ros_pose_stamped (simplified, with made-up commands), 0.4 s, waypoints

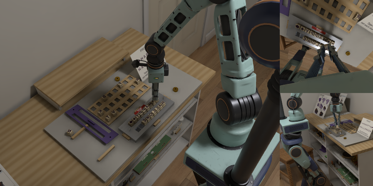R 388 -42 114, 0 -1 -100, 67 -74 0, 15. Base. Camera -126 626 1095, 44 -49 -76, -76 -65 -2
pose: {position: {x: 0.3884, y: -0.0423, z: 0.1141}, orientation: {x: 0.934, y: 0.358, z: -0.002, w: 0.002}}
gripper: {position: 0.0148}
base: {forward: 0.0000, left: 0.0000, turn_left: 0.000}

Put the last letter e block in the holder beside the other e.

pose: {position: {x: 0.3677, y: 0.0532, z: 0.1122}, orientation: {x: 0.774, y: 0.633, z: -0.002, w: -0.003}}
gripper: {position: 0.0080}
base: {forward: -0.0001, left: -0.0001, turn_left: 0.000}
